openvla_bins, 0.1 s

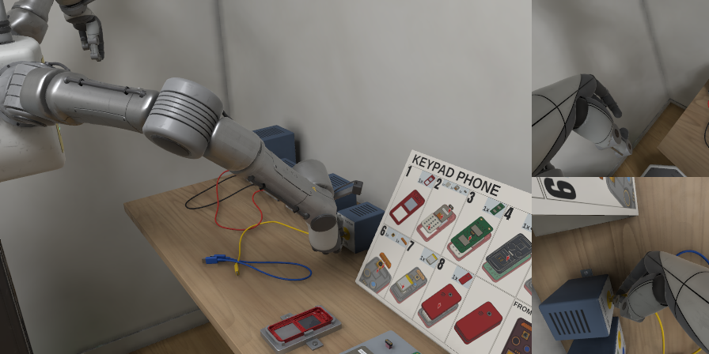R 170 128 1290, 34 3 94, -4 100 -2, 0, tips 19 52 130, 16 67 136, 7 49 68, -11 47 60. L -436 -310 1473, 16 93 34, 12 33 -94, 10, tips 17 -32 122, 18 -69 123, 7 -47 80, -11 -43 71. Base. Camera 670, -8 -92 -38

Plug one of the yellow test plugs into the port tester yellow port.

129 128 129 128 128 128 0 128 128 128 128 128 128 128 128 128 128 128 128 128 128 128 128 128 128 24 128 128 128 128 128 128 128 128 128 128 128 128 128 128 128
